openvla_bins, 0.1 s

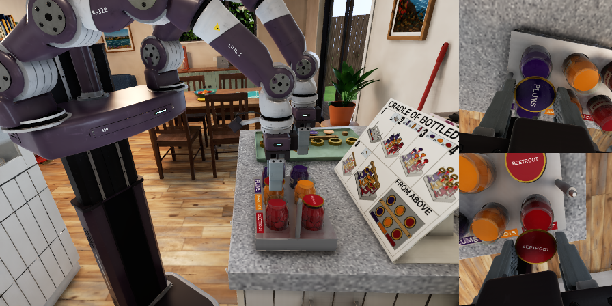R 106 60 578, 5 90 43, -7 43 -90, 49. L 208 -20 720, 7 90 43, -7 43 -90, 49. Base. Camera 480, -6 -90 -43

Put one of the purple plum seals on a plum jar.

129 133 130 128 128 128 122 129 134 130 128 128 128 122 128 128 128
